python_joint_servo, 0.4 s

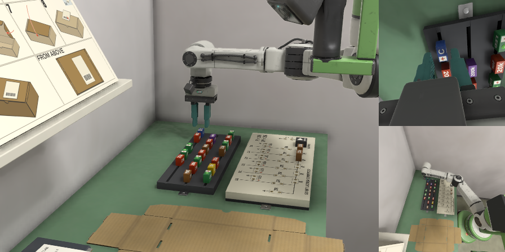R joints 68 82 -87 62 81 -88 83, 816 -466 41, 0 0 -100, -100 0 0, 29. Torso joints 369. Base. Camera 439 1061 530, 25 -92 -30, -96 -26 0
arm.servo_j([1.191, 1.423, -1.524, 1.079, 1.417, -1.543, 1.456])
arm.gripper.move(0.029)
torso.move(0.369)
base.move(0.000, 0.000, 0.000)

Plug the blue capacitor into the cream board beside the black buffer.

arm.servo_j([1.187, 1.393, -1.533, 1.067, 1.394, -1.518, 1.442])
